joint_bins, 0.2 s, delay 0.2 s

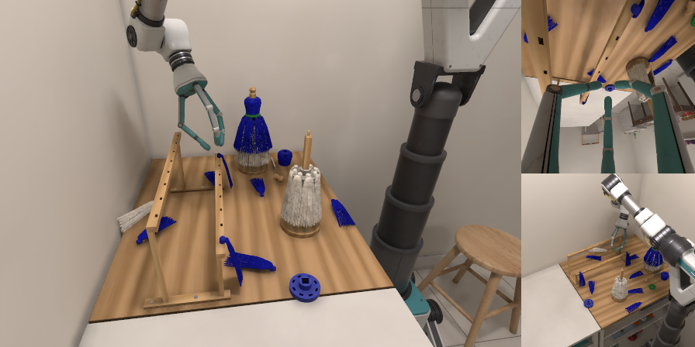R joints -28 112 -93 88 -120 -75 135, 14 -609 218, 49 32 -81, 3 92 38, 27, tips 0 -20 199, 18 10 199, -17 10 199. Torso joints 532. Base. Camera 710 -595 518, -86 13 -49, 14 99 1

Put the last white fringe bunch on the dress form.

125 149 121 149 143 142 123 39 128 128 128 128 128 128 128 128 128 128 128 128 128
